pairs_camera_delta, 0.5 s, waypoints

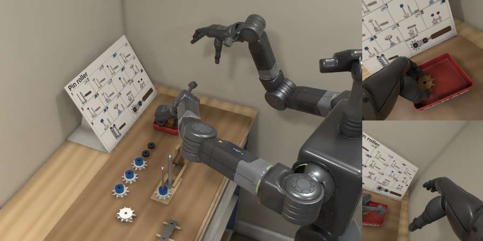R 90 -256 1510, -31 55 77, -72 -67 19, 96, tips 15 -12 123, 21 106 124, 4 106 125, -13 107 122, -28 104 102. L -52 9 1655, 9 58 81, 92 26 -29, 23, tips 15 -19 124, 15 -70 125, 6 -45 62, -10 -43 56, -22 -41 51. Base. Camera 1100, 1 -77 -64

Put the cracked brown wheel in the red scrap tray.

R: position x=+0 y=+0 z=+0 thumb thumb_x=+0 thumb_y=+0 thumb_z=+0 index index_x=+0 index_y=+0 index_z=+0 ring ring_x=+0 ring_y=+0 ring_z=+0 | L: position x=+0 y=+2 z=+1 rotation rx=+0.2 ry=+0.0 rz=+0.0 grip=-13 thumb thumb_x=+0 thumb_y=+1 thumb_z=+0 index index_x=+0 index_y=+0 index_z=+0 middle middle_x=+0 middle_y=+0 middle_z=+0 ring ring_x=+0 ring_y=+0 ring_z=+0 little little_x=+0 little_y=+0 little_z=+0 | base forward=+0 left=+0 turn_left=+0.0
